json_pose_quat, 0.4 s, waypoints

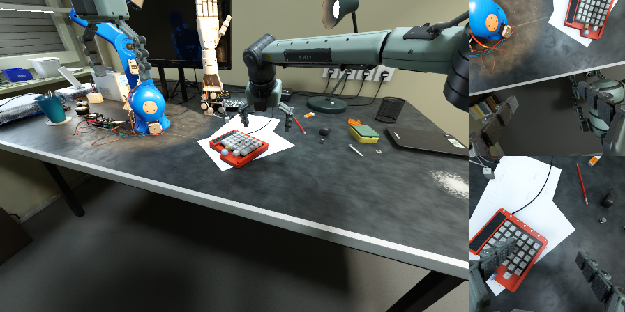R 716 119 96, 44 -4 -90, -1 -100 4, 116. L 512 424 262, 0 0 -100, 0 -100 0, 116. Camera 152 29 362, 78 27 -56, 33 -94 0
{"right": {"position": [0.716, 0.119, 0.096], "rotation": [0.022, 0.974, -0.001, 0.227], "gripper": 0.116}, "left": {"position": [0.512, 0.424, 0.262], "rotation": [0.000, 1.000, 0.000, 0.000], "gripper": 0.116}}

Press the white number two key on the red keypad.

{"right": {"position": [0.672, 0.123, 0.159], "rotation": [0.023, 0.974, -0.001, 0.226]}, "left": {"position": [0.511, 0.424, 0.262]}}
